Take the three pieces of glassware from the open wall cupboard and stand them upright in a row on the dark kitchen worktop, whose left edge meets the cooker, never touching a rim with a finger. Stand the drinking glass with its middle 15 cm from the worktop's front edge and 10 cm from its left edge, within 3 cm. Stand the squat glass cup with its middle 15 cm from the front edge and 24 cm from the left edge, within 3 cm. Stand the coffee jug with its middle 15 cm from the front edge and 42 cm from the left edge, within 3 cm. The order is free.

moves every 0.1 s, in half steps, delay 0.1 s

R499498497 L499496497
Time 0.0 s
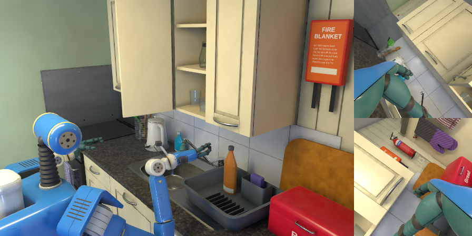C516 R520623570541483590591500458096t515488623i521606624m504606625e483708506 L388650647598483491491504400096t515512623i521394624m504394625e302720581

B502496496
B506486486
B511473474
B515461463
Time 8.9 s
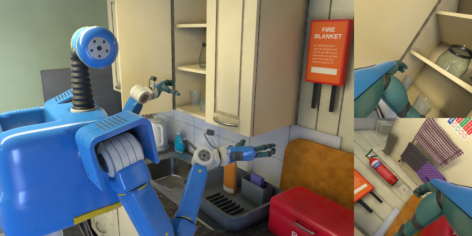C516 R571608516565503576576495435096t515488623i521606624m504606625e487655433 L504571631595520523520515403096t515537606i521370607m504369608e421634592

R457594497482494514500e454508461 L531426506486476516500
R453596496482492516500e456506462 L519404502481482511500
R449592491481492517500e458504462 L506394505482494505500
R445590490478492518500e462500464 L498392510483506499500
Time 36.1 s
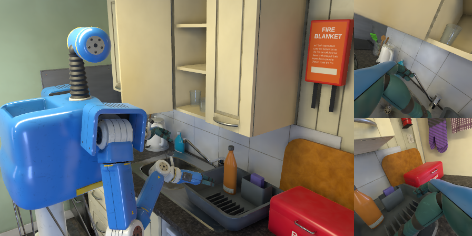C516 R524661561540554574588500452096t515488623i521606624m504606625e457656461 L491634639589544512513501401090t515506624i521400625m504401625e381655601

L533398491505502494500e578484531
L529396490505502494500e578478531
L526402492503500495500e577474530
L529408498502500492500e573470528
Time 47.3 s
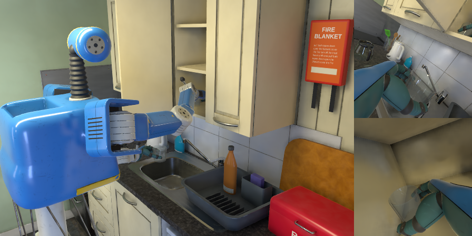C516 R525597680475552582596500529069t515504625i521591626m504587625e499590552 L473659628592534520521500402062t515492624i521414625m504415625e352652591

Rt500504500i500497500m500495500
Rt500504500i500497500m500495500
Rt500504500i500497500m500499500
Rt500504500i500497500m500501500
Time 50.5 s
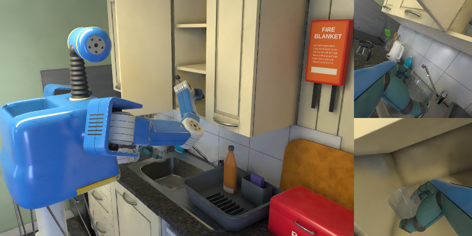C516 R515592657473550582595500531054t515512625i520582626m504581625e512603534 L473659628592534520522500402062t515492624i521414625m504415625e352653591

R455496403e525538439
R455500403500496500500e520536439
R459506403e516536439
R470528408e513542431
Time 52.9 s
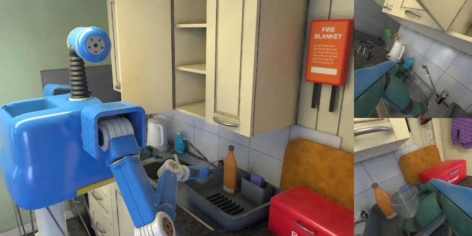C516 R527656560524550583596500473054t516512625i520582626m504581625e478644445 L473659628592534520522500402062t515492624i521414625m504415625e353653591

R504506458500518500500t501519497i500487498e474502485
R502502477e486502493
Re496500500
hold
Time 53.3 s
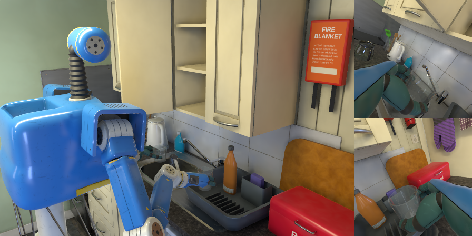C516 R528658552532550580593500463054t515512624i521581625m504580625e474644442 L473659628592534520522500402062t515492624i521414625m504415625e353653591

hold
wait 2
R496496500
R495498502
hold
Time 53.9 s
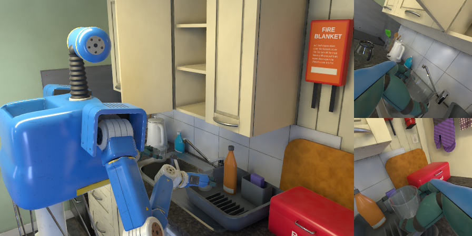C516 R528658553532550580593500463054t515512624i521581625m504580625e474645443 L473659628592534520522500402062t515492624i521414625m504415625e353653591

hold
L496496498
hold
B500501500
B500504500
B500509500
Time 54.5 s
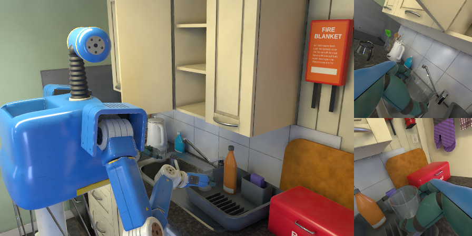C516 R528658553532550580593500463054t515512624i521581625m504580625e473645443 L473659628592534521522500402062t515492624i521414625m504415625e352653591

B501514500
B501518500
B500523501
B500527501
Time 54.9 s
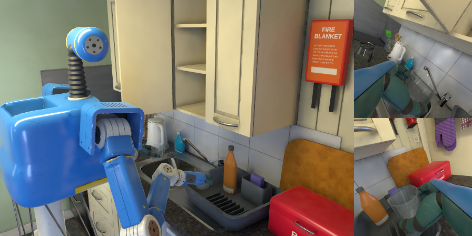C516 R523658561532550581593500463054t515512624i521581625m504580625e469645450 L468659636592535521522500402062t515492624i521414625m504415625e347653598

R494494504 B501531500
B502535500
B501540501
B501544501
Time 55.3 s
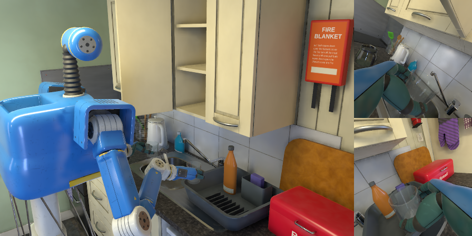C516 R514658572532550581593500463054t515512624i521581625m504580625e460645463 L459659647592535521522500403062t515492624i521414625m504415625e338653610

B501548501
B502552501
B502554501
Lt500480498i501513499 B502558501
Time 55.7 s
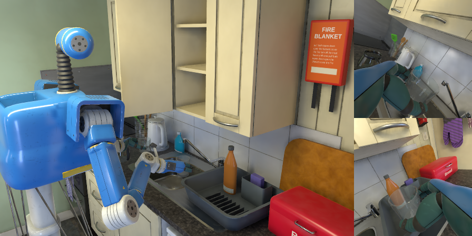C516 R501658591532550581593500463054t515512624i521581625m504580625e447645481 L445659665591534521523500403062t515492624i521414625m504415625e325653628

Rt500520498i500488499 B502561501
B502564501
B502564501
B502567501
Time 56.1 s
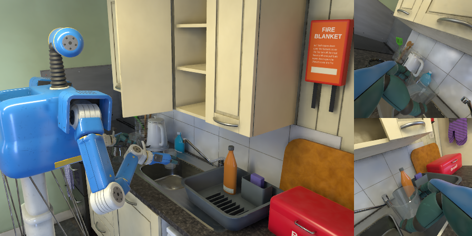C516 R482658617531550581593500464054t514512625i521581625m504580625e431645503 L426659691591534521523500403062t514492624i522415625m504415625e308653650

B502570501
B502571501
Rt503520497 B502572501
Lt503480498i499512499 B502573501
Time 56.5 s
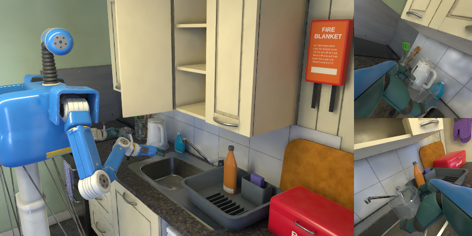C516 R463658642531550581593500464054t514512625i521581625m504580625e412645529 L407659717591534522523500403062t514492624i522415625m504415625e289653675

B502574501
B502573501
B502575501
R496496498 B502574501
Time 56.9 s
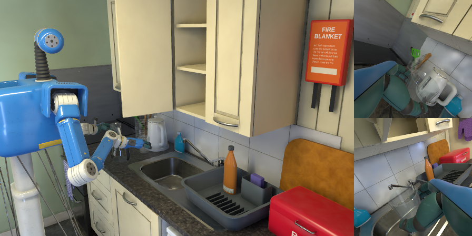C516 R443658669531550581593500464054t515512624i521581625m504580625e393645555 L387659743591534522523500403062t515492624i521414625m504415625e269653701

B502573501
B502572501
B502571501
B502570501
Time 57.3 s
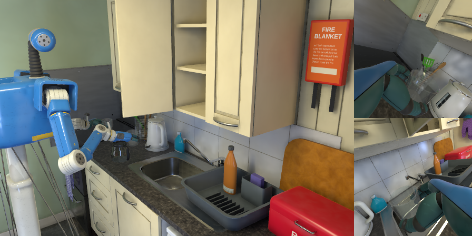C516 R423658695531550581594500465054t515512624i521581625m504580625e373645581 L367659769591534522524500403062t515492624i521414625m504415625e250653727

B502567501
B502566501
B502564501
B502561501
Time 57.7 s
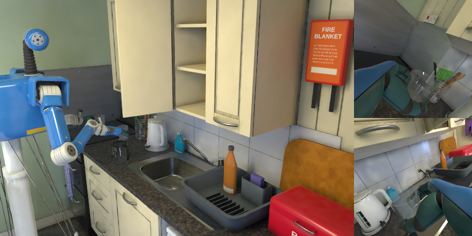C516 R408658716530550581594500465054t515512624i521581625m504580625e356645604 L351659789591534522524500403062t515492624i521414625m504415625e232653750

B502558501
B502555501
B501552501
B501548501
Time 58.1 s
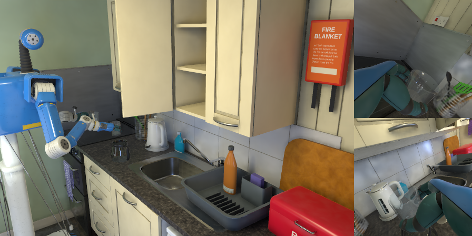C516 R392658736530550581594500465054t515512624i521581625m504580625e341645624 L336660810591534523524500403062t515492624i521414625m504415625e216653769

B501543501
B502541501
B501537500
B501533500
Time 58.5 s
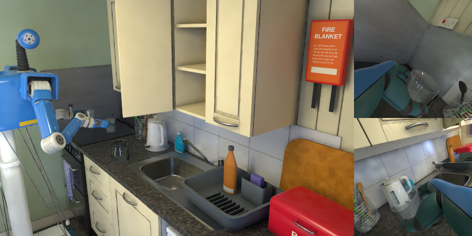C516 R380658752530550581594500465054t515512624i521581625m504580625e330645638 L324660825591534523524500403062t515492624i521414625m504415625e205653783

B501528501
B501523501
B500518500
B500514500
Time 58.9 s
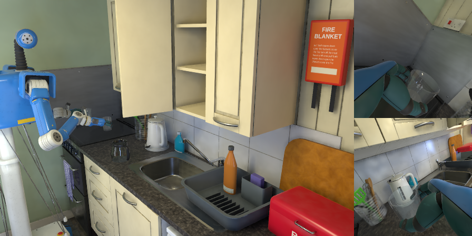C516 R374658760530550581594500465054t515512624i521581625m504580625e324645647 L317660833591534523525499403062t515492624i521414625m504415625e199653792

B501510500
hold
hold
hold
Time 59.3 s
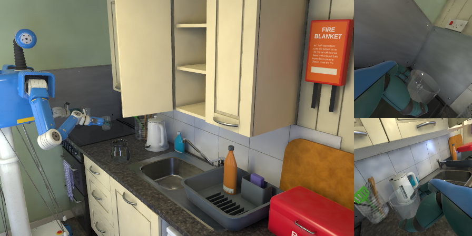C516 R373658761530550581594500465054t515512624i521581625m504580625e322644649 L316660835591534523525499403062t515492624i521414625m504415625e197653794

hold
hold
hold
hold
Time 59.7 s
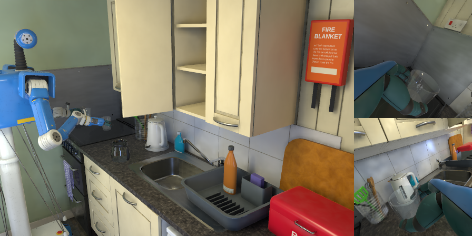C516 R374658761530550581594500465054t515512624i521581625m504580625e323645649 L317659834591534523525500403062t515492624i521414625m504415625e197653794

hold
hold
hold
L502498496500502500500
L519502492500508500500
